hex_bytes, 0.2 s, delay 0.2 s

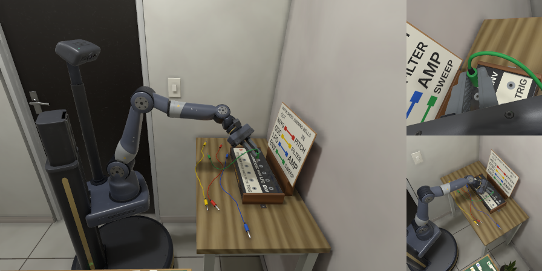R 236 485 796, 65 55 -53, -74 28 -62, 13. Base. Camera 696, 1 46 89, 100 -3 0

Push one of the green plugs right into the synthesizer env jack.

7906CB82D8408036D3FFF800800800
